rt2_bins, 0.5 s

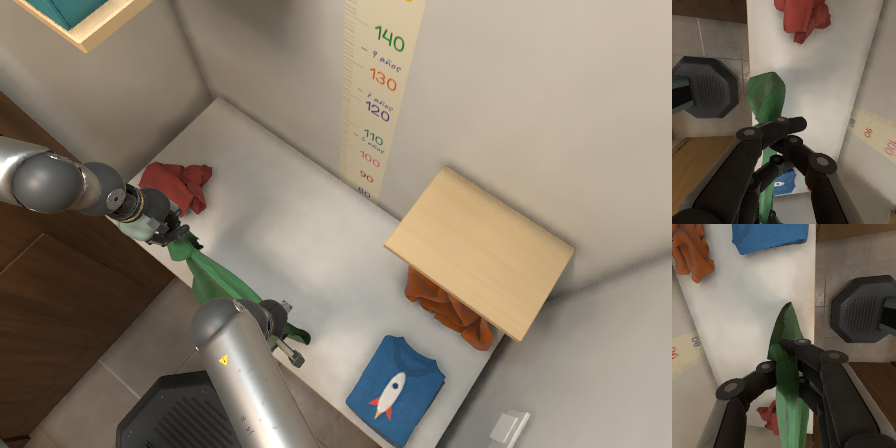R 516 -125 310, 16 1 -99, -99 0 -16, 0, tips 0 -5 143, 23 2 143, 0 12 149, -23 0 144. L 532 142 391, 16 -1 -99, 99 -1 16, 0, tips 0 -9 140, 23 14 139, 0 -19 152, -23 13 139. Base. Camera 494 -283 1176, 28 21 -94, 61 -79 1

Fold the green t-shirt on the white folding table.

0 79 123 151 129 142 128 255 128 128 128 128 128 128 128 128 128 128 128 128 68 124 153 129 142 128 255 128 128 128 128 128 128 128 128 128 128 128 128 128 128 128
